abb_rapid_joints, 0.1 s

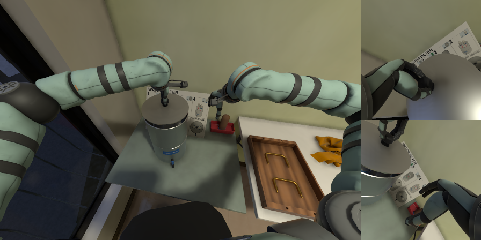R joints 71 75 -53 131 94 -100 103, 438 -206 402, 0 0 -100, 100 1 0, 63, tips 12 1 104, 17 77 105, 4 77 105. L joints 94 32 -70 91 91 -104 111, 532 -16 405, 0 0 -100, -100 0 0, 27, tips 13 -20 104, 19 -60 105, 3 -60 105. Torso joints 318. Base. Camera 104 -14 728, 67 -11 -73, -16 -99 1
T_ROB_R: MoveAbsJ [71.0,74.9,-52.7,130.9,94.4,-100.3,103.3], vmax, fine, tool0;
T_ROB_R: g_MoveTo 63.1;
T_ROB_R: Set_thumb [12.1,1.3,104.4];
T_ROB_R: Set_index [17.3,77.0,105.5];
T_ROB_R: Set_middle [3.5,76.9,104.9];
T_ROB_L: MoveAbsJ [93.9,31.5,-69.7,90.9,90.9,-104.1,111.4], vmax, fine, tool0;
T_ROB_L: g_MoveTo 27.1;
T_ROB_L: Set_thumb [12.8,-20.1,104.1];
T_ROB_L: Set_index [18.7,-59.6,105.1];
T_ROB_L: Set_middle [2.7,-60.0,104.7];
Set_torso [318.2];
Set_base [0.0,0.0,0.0];

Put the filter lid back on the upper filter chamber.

T_ROB_R: g_MoveTo 62.8;
T_ROB_R: Set_thumb [12.2,1.2,104.4];
T_ROB_R: Set_index [17.4,76.8,105.5];
T_ROB_R: Set_middle [3.5,77.0,104.8];
T_ROB_L: MoveAbsJ [93.6,31.5,-69.9,91.2,90.5,-103.9,111.6], vmax, fine, tool0;
T_ROB_L: g_MoveTo 12.6;
T_ROB_L: Set_thumb [15.8,-46.1,95.1];
T_ROB_L: Set_index [16.7,-41.6,100.1];
T_ROB_L: Set_middle [4.7,-51.0,101.7];
Set_base [0.1,0.1,0.0];
